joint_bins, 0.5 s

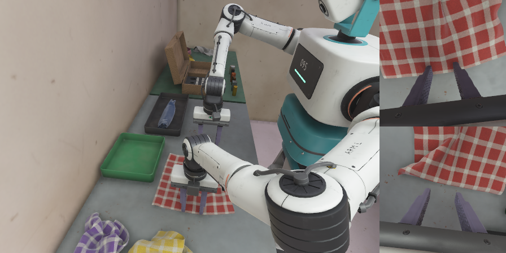R joints 106 11 -125 104 100 -56 -5, 386 -35 63, 0 0 -100, 100 1 0, 54. L joints 87 47 -112 107 -100 67 -29, 420 220 14, 0 0 -100, -100 3 0, 45. Torso joints 388. Base. Camera 408 623 624, 7 -81 -58, -99 -12 4

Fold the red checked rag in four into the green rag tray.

128 126 128 128 128 129 138 108 141 132 129 136 138 136 151 108 129 128 128 128
